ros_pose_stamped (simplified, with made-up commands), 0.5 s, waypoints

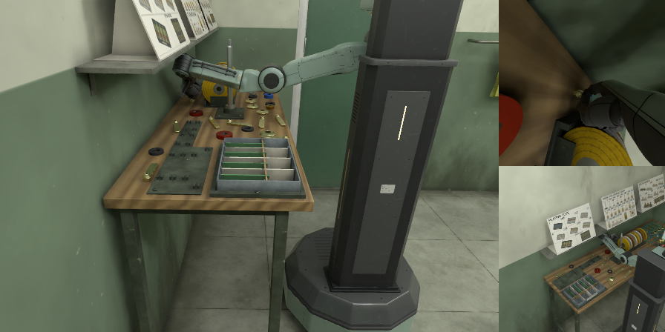R 359 671 41, 51 -61 -60, 73 68 -8, 0, tips 41 93 113, 37 132 145, 7 48 78, -14 45 71. Base. Camera -1164 485 407, 90 -2 -43, -1 -100 2
pose: {position: {x: 0.3586, y: 0.6713, z: 0.0413}, orientation: {x: 0.339, y: 0.827, z: -0.209, w: 0.396}}
gripper: {position: 0.0000}
thumb: {thumb_x: 0.0408, thumb_y: 0.0935, thumb_z: 0.1132}
index: {index_x: 0.0369, index_y: 0.1321, index_z: 0.1452}
middle: {middle_x: 0.0069, middle_y: 0.0481, middle_z: 0.0776}
ring: {ring_x: -0.0136, ring_y: 0.0455, ring_z: 0.0710}
base: {forward: 0.0000, left: 0.0000, turn_left: 0.000}

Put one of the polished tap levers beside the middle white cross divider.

pose: {position: {x: 0.3214, y: 0.6708, z: 0.0367}, orientation: {x: 0.351, y: 0.829, z: -0.188, w: 0.394}}
thumb: {thumb_x: 0.0416, thumb_y: 0.0926, thumb_z: 0.1134}
middle: {middle_x: 0.0068, middle_y: 0.0481, middle_z: 0.0775}
ring: {ring_x: -0.0137, ring_y: 0.0449, ring_z: 0.0717}
base: {forward: 0.0001, left: 0.0000, turn_left: 0.000}
